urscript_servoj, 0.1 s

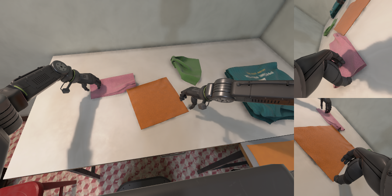R joints 92 72 -125 120 47 -29 48, 445 -249 863, -4 7 -100, 91 42 -1, 44, tips 13 11 105, 18 68 105, 4 68 105, -11 68 102, -23 70 92. L joints 70 31 -92 45 125 -50 -88, 642 211 822, 17 3 -99, -20 98 0, 42, tips 13 -12 104, 18 -67 105, 3 -67 105, -11 -68 103, -23 -69 92. Torso joints 737. Base. Head -9 54. Camera 126 -12 1397, 57 -9 -81, -15 -99 0
servoj([1.6127, 1.2547, -2.1793, 2.0871, 0.8241, -0.5071, 0.8338]) # right
rq_move(115) # right
set_thumb([0.013, 0.011, 0.105]) # right
set_index([0.018, 0.068, 0.105]) # right
set_middle([0.004, 0.068, 0.105]) # right
set_ring([-0.011, 0.068, 0.102]) # right
set_little([-0.023, 0.070, 0.092]) # right
servoj([1.2279, 0.5425, -1.6062, 0.7812, 2.1885, -0.8747, -1.5283]) # left
rq_move(121) # left
set_thumb([0.013, -0.012, 0.104]) # left
set_index([0.018, -0.067, 0.105]) # left
set_middle([0.003, -0.067, 0.105]) # left
set_ring([-0.011, -0.068, 0.103]) # left
set_little([-0.023, -0.069, 0.092]) # left
set_torso([0.737])
set_base([0.000, 0.000, 0.0000])
set_head([-0.1509, 0.9480])

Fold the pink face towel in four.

servoj([1.6134, 1.2513, -2.1787, 2.0840, 0.8271, -0.5067, 0.8331]) # right
rq_move(114) # right
servoj([1.2270, 0.5385, -1.6030, 0.7691, 2.1904, -0.8806, -1.5351]) # left
set_thumb([0.013, -0.011, 0.104]) # left
set_ring([-0.011, -0.067, 0.103]) # left
set_little([-0.023, -0.068, 0.092]) # left
set_base([0.000, 0.000, 0.0001])
